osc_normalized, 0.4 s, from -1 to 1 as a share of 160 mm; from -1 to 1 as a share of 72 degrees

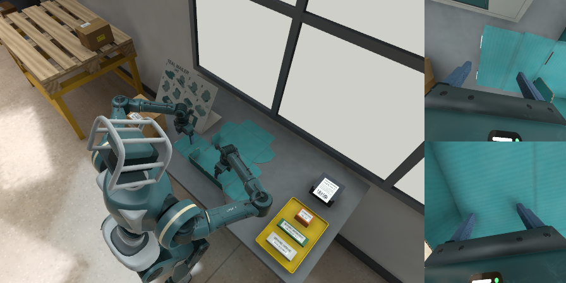R 450 -56 16, 0 15 -99, 100 0 0, 90. L 452 240 44, -1 -5 -100, 0 -100 5, 100. Base. Camera -117 -547 1234, 43 43 -79, 70 -71 -1

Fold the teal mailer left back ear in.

[0.000, 0.000, 0.000, 0.000, 0.000, 0.000, -0.64, 0.016, -0.025, -0.155, 0.001, -0.001, -0.007, -0.81, 0.000, 0.000, 0.000]
